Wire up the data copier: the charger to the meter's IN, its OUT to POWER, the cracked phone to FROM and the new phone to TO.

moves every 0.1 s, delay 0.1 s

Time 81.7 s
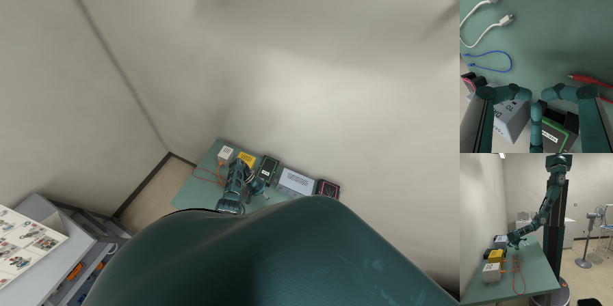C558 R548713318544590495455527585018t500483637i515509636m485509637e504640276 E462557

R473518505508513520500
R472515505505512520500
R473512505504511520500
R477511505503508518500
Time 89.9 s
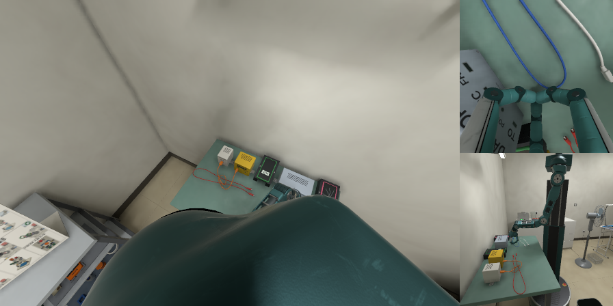C558 R579717307503600506401504485000t500491637i506503637m492504637e514645256 E462557

Ri498499498
hold
Ri498499498
hold
Rt500502498
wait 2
R497497502500502501500t500500499i500500499m501500499
R493493504500505502500t500493500i507504500m494503500
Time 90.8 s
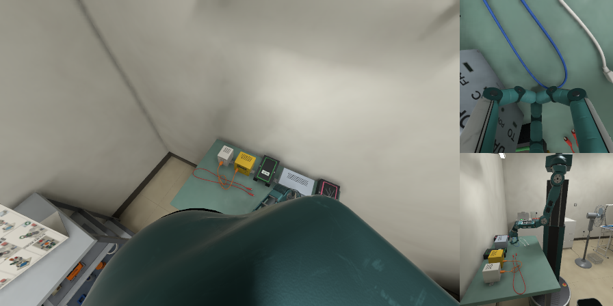C558 R579717307503600506401504485000t500491637i506503637m492504636e514645256 E462557

R485487508500510504500t500485500i515509500m488507500
R477484511500515505500t500484501i516509500m487508501
R471484515500521506500t500489500
R467487516499524506500t500496499i505503500
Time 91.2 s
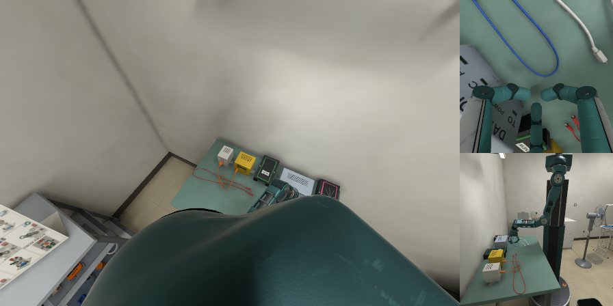C558 R571711311499600506400499503029t500476637i519511636m481511636e512645258 E462557

R467491516498525506500t500500499
R467496515498526505500t500501500
R468500513498526503500i499500500
R469503512497526502500
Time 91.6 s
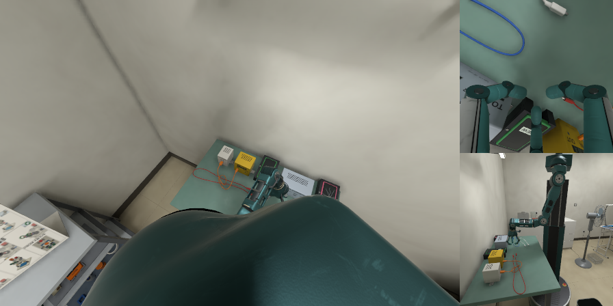C558 R557708317494600506408492539034t500475636i522513636m478513637e511644264 E462557

R470509511496526501500t500501500m501500500
R472513510496526499500
R476517508496523498500
R480519506496520498500
